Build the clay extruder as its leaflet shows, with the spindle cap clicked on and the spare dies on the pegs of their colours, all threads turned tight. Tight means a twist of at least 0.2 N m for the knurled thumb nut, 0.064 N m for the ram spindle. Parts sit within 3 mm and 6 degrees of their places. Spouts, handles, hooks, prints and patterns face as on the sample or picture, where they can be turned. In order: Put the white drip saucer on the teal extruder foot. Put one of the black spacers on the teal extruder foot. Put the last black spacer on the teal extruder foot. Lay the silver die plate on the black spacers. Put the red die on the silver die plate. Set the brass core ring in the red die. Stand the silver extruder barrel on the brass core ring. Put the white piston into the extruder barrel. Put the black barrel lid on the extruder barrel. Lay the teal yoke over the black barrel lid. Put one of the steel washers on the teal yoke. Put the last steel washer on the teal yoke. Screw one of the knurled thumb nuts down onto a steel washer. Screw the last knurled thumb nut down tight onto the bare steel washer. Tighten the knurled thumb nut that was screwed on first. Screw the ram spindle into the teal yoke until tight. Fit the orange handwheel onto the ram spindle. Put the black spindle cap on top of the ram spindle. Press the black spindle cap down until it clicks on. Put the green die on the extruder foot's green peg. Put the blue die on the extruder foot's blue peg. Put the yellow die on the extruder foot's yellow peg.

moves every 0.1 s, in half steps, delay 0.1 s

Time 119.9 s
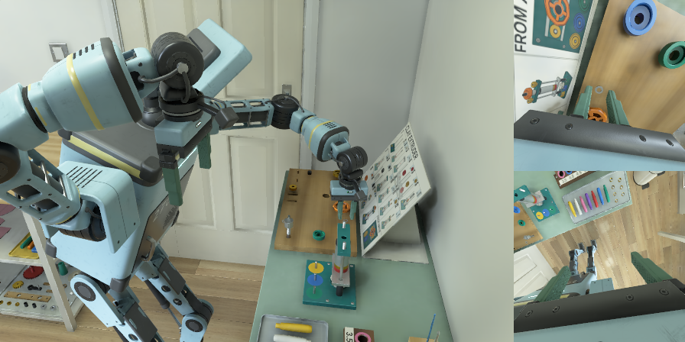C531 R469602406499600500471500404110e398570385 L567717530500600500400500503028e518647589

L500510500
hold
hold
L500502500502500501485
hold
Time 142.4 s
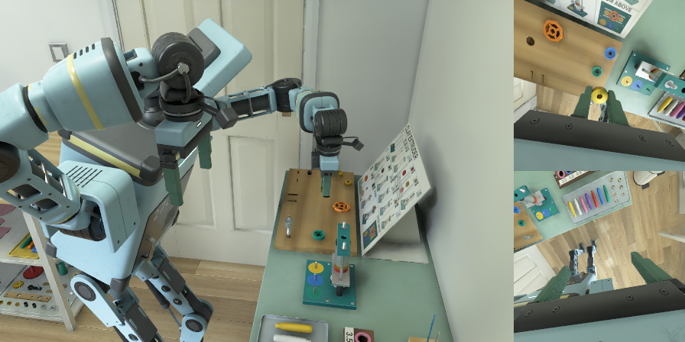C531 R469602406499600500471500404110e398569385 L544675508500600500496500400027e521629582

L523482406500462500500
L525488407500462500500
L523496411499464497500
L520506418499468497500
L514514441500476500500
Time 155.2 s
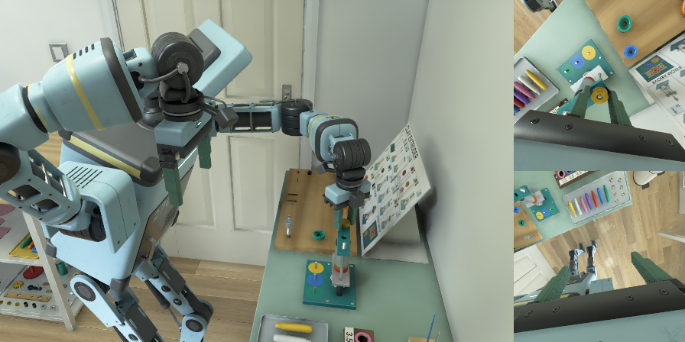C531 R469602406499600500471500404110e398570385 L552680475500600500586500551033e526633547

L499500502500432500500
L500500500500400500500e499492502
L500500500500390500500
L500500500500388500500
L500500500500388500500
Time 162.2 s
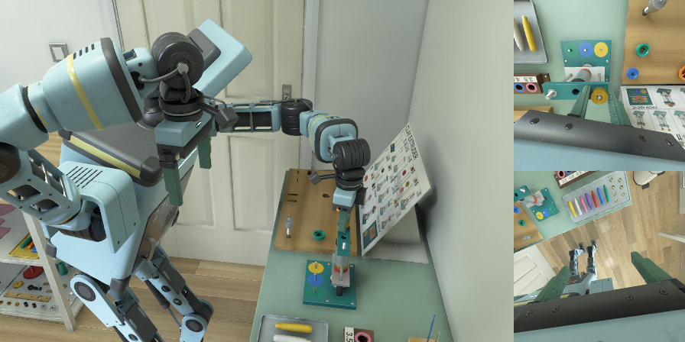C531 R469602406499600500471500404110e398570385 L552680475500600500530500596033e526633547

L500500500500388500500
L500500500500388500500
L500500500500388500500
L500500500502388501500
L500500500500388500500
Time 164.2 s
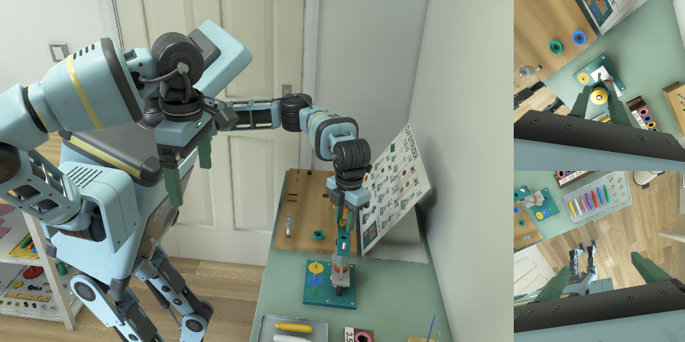C531 R469602406499600500471500404110e398570385 L552680475499600500562500421033e526630547

hold
L500500500500500500467
hold
hold
hold
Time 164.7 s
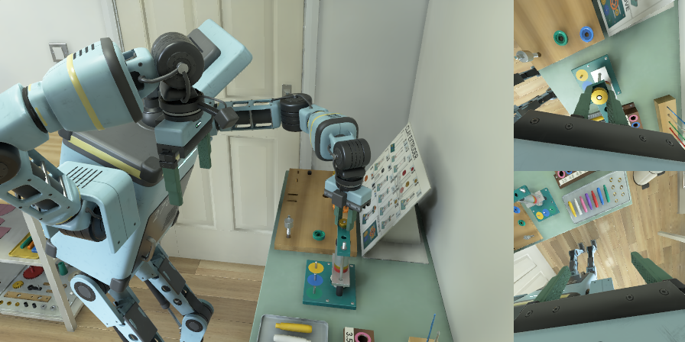C531 R469602406499600500471500404110e398570385 L552680475499600500570500429026e526630547

L500500500500508500500
L500500500500546500500
L500500500500588500500
L500500500500608500500
L500500500500612500500
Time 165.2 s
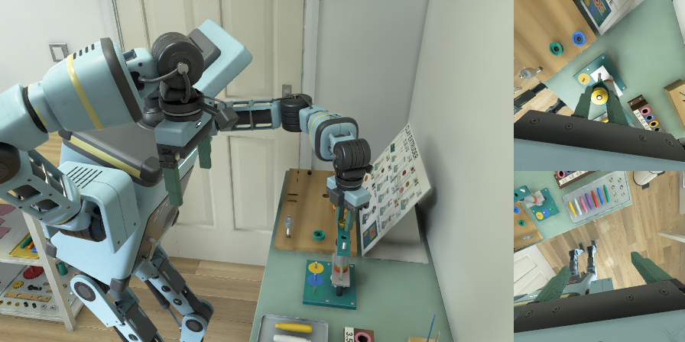C531 R469602406499600500471500404110e398570385 L552680475499600500543500410026e526630547

L500500500500612500500
L500500500498612499500
L500500500498612499500
L500500500500612500500
L500500500500612500500
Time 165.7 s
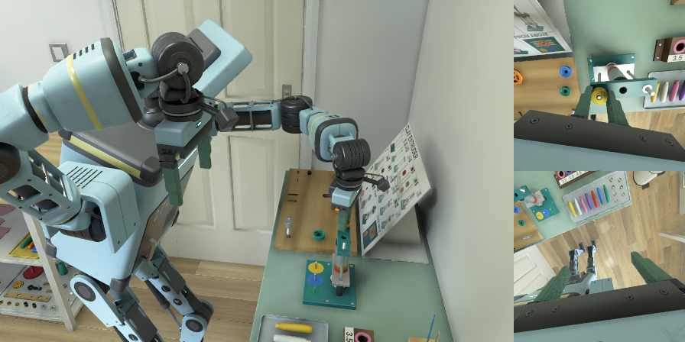C531 R469602406499600500471500404110e398570385 L552680475500600500445500417026e526631547

L500500500499612502500
L500500500499612502500
L500500500499612502500
L500500500499612502500
L500500500499612502500
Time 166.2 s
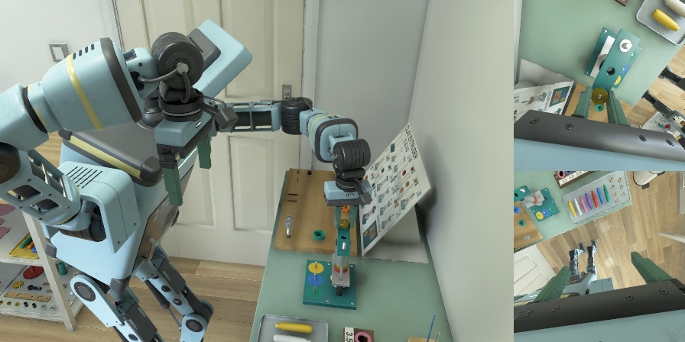C531 R469602406499600500471500404110e398570385 L552680475500600500400500505026e526632547

L500500500499612502500
L500500500499612502500e499496502
L500500500500612500500
L500500500500612500500
L500500500500612500500
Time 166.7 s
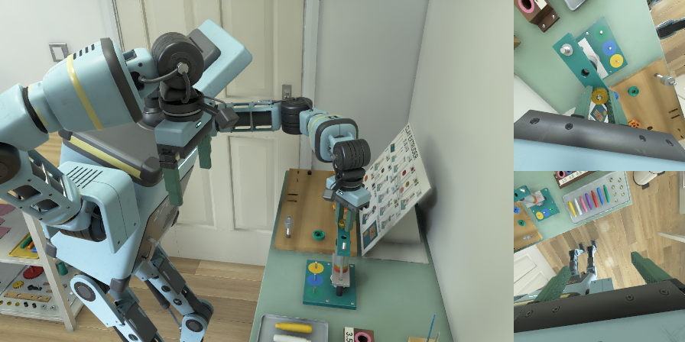C531 R469602406499600500471500404110e398570385 L552680475500600500453500588026e526632547

L500500500500612500500
L500500500500612500500
L500500500500612500500
L500500500499612502500
L500500500499604502500
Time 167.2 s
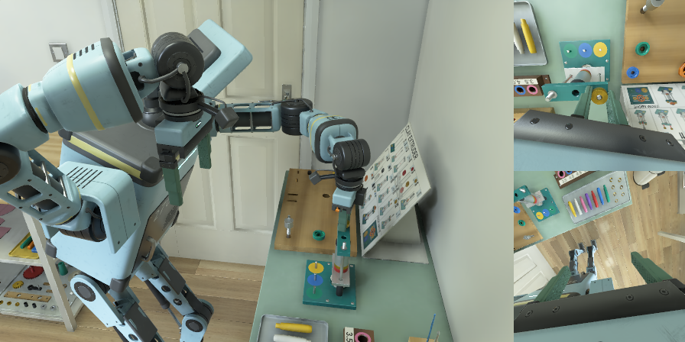C531 R469602406499600500471500404110e398570386 L552681475500600500551500586026e526633547

L500500500500566500500
hold
hold
hold
L500500500500500500510
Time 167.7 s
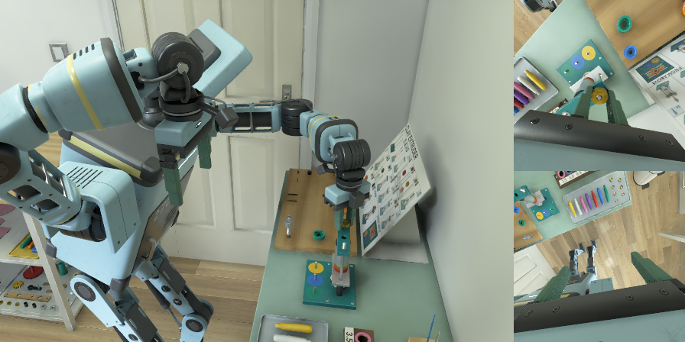C531 R469602406499600500471500404110e398570386 L552681475500600500586500551026e526633547

L500500500500500500507
hold
hold
L500500500500476500500
L500500500500432500500
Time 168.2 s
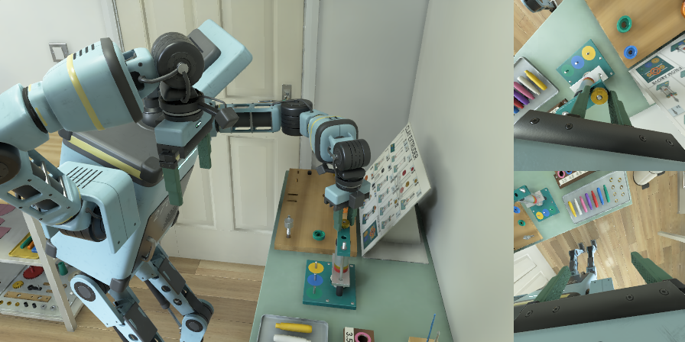C531 R469602406499600500471500404110e398570386 L552681475500600500585500552033e526633547

L500500500500400500500
L500500500500390500500e499494502
L500500500500388500500
L500500500500388500500
L500500500500388500500
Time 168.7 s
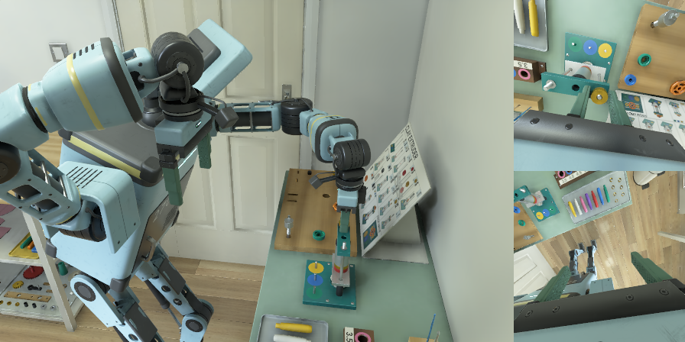C531 R469602406499600500471500404110e398570386 L552680475500600500510500600033e526633547

L500500500500388500500
L500500500500388500500
L500500500500388500500
L500500500500388500500
L500500500500388500500
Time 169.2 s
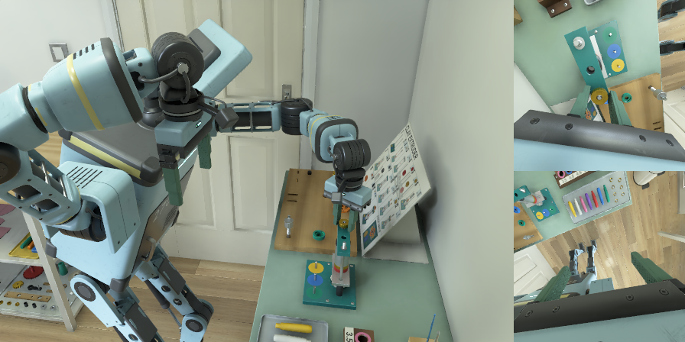C531 R469602406499600500471500404110e398570385 L552681475499600500419500559033e526633547

L500500500500388500500e500492500
L500500500500388500500
L500498500500390500500
L500500500500390500500
L500500500500388500500
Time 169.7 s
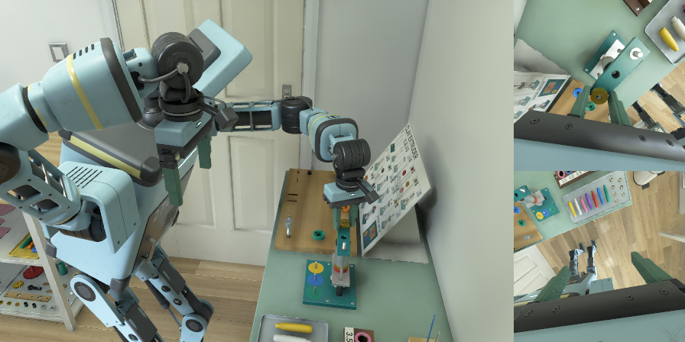C531 R469602406499600500471500404110e398570385 L552680475499600500408499462033e526632547

L500500500502388501500
L500500500502388501500
L500500500500388500500
L500500500500388500500
L500500500500388500500e499490502
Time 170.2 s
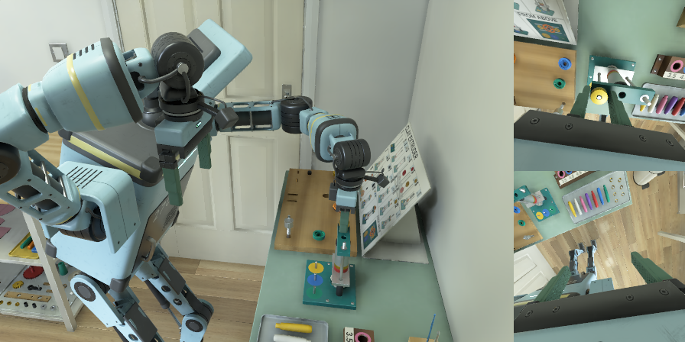C531 R469602406499600500471500404110e398570385 L552681475500600500486499401033e526632547

L500500500502388501500
L500500500500388500500
L500500500500414500500
L502500501500458500500
L500500500500488500500
